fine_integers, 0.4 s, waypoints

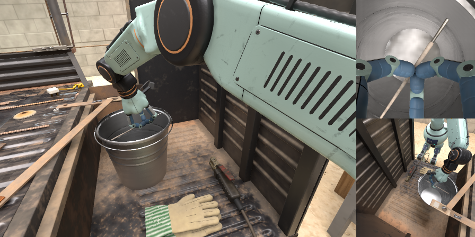R 687 199 249, 26 -26 -93, -97 -7 -25, 1, tips 0 -10 132, 6 5 133, -5 5 133. Camera 59 235 593, 85 -22 -47, -28 -96 -5
68656,19919,24932,22142,-21403,5780,124,0,-1022,13236,643,505,13261,-536,520,13309

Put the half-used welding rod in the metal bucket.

68638,19965,12983,22175,-21424,5787,0,0,-254,12747,-288,-185,12425,470,-251,12371
